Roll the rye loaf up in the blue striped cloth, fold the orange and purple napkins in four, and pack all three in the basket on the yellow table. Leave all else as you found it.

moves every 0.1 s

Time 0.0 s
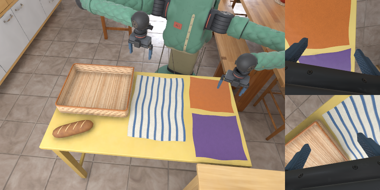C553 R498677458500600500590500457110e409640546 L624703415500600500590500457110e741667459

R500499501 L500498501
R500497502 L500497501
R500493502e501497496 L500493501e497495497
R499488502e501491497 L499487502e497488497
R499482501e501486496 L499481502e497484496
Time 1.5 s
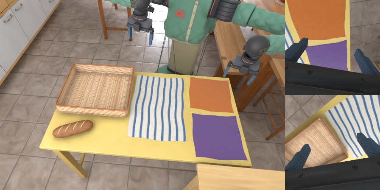C553 R498653458500600500590500457110e409616546 L624679415500600500590500457110e741644459

R499481502e501484496 L499480501e497482496
R500479502e501483496 L499479502e497481496
R500479502e501483496 L500479502e497481496
R500480502e501483496 L500479502e497481496
R500480501e501483496 L499479501e497480496
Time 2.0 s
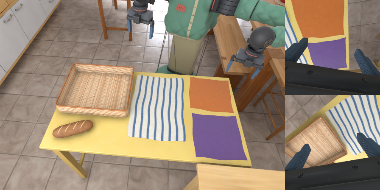C553 R498643458500600500590500457110e409606547 L624668415500600500590500457110e741634459

R500481501e501484496 L499480501e496481496
R499482502e501486496 L500482501e497483496
R499481502e501485496 L500481501e497482496
R500480502e501484496 L500480502e497481496
R500481502e501484495 L499480502e497482496
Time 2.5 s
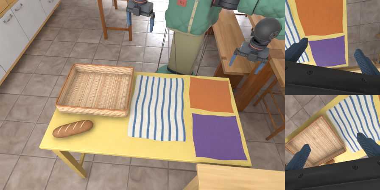C553 R498632458500600500590500457110e409596547 L624658415500600500590500457110e741624459

R499483501e500484495 L499482502e497482496
R499487501e500487496 L499487501e497483496
R500493502e501494496 L500492501e498490496
hold
hold
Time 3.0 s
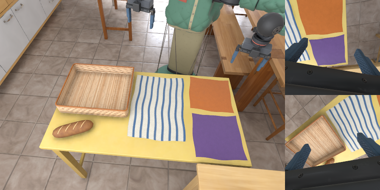C553 R498628458500600500590500457110e409590547 L624654415500600500590500457110e741617459

hold
hold
hold
B500499505
B499496518
B498492535
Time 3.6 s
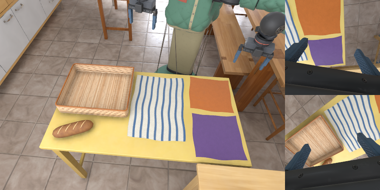C553 R501628456500600500592500460110e409590543 L630654417500600500592500460110e743617464

B497489549
R500498502 B497487560
B496486567
B496486567
B497487560
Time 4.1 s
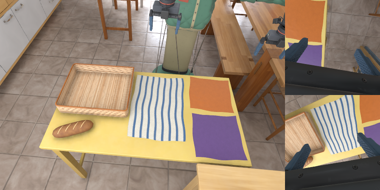C553 R528628444500600500598500482110e418590509 L662654435500600500598500482110e761617504

B498489550
B498492536
B499496518
hold
hold
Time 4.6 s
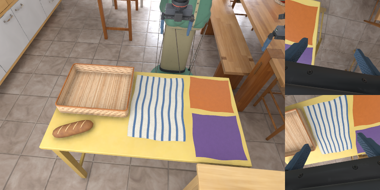C553 R538628440500600500600500491110e425590493 L672654443500600500600500491110e767617524

hold
hold
L499498502
hold
hold
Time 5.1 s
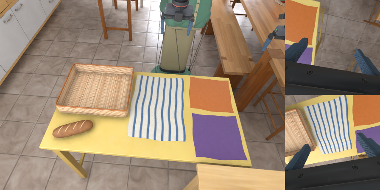C553 R538628440500600500600500491110e425590493 L672654443500600500600500491110e767617525

hold
hold
R487505495500503500488
R474511488500506500500
R460518481500510500500
R452522476500512500500e482517515
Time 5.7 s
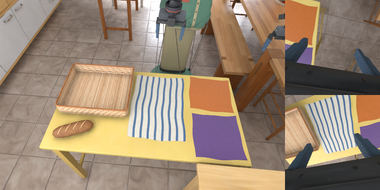C553 R529632435500600500598500482098e420594496 L672654443500600500600500490110e767617524

R448525474500513500500e482518516
R448524473499513500500e485517514
R450524474499512500500
R449524473499512500500
R448525473499513500500
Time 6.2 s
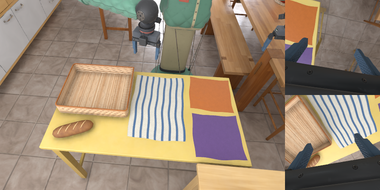C553 R502646419500600500592500460098e410603506 L672654443500600500600500490110e767617525

R449524474499513500500e493513507
R448524474500513501500
R449523473500513501500
R449524473499513500500
R448525473499513500500
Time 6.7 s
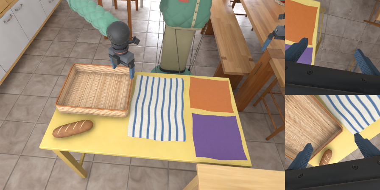C553 R475660404500600501579500439098e406610510 L672654443500600500600500490110e767617525

R448525474499513500500e502511494
R450524474499512501500e504508492
R450523473499513501500e506509489
R450524473499513500500
R450524473499513500500
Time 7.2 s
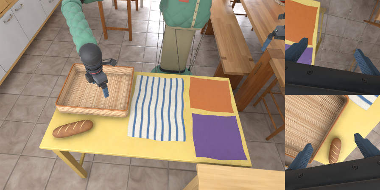C553 R448674389501600501562500422098e406616509 L672654443500600500600500490110e767617525

R449524473499513501500
R450524473499512501500
R449524472499513501500
R451523473499513500500
R453524474499512500500e525514466
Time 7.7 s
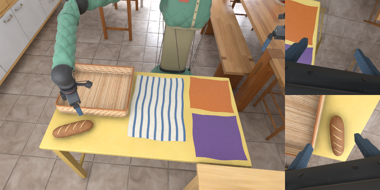C553 R423687375500600500544500410098e412623500 L672654443500600500600500490110e767617525

R461533478499510501500
R471542483499508501500
R486541492
R496533498
R501517500
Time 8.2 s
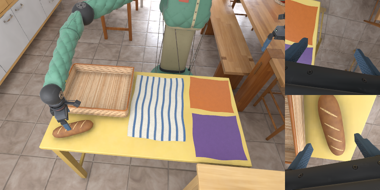C553 R407708366500600500531500405098e419632492 L672654442500600500600500490110e767617525

hold
hold
hold
hold
hold
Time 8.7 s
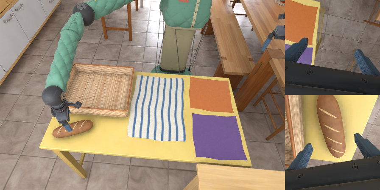C553 R408709366500600500532500405098e420633491 L672654443500600500600500490110e767617525

R501498501
R501497502
hold
hold
hold
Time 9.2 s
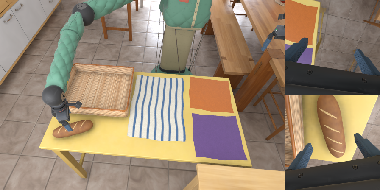C553 R408709366500600500532500405098e419632491 L672654443500600500600500490110e767617525

R501509501
R501519500
R501528500
R501530500
R502530501500499500500
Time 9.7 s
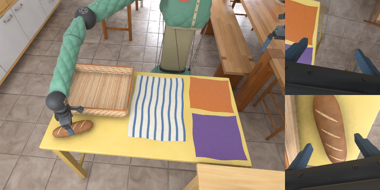C553 R408720365500600500532500405098e422638490 L672654443500600500600500490110e767617525

R501527501
R500523501
R501518501
R501510502
R500503502
